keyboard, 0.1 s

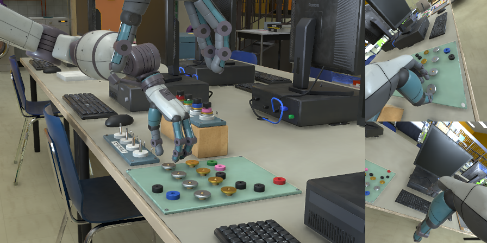R -22 86 750, 0 100 0, 98 0 20, 119, tips 21 -14 152, 30 130 154, 6 130 155. L -32 379 1263, 0 100 1, -79 -1 62, 42, tips 21 -27 153, 34 -89 155, 9 -89 154. Base. Camera 428, 0 23 97, 100 -1 0

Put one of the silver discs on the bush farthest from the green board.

L> f3 x1
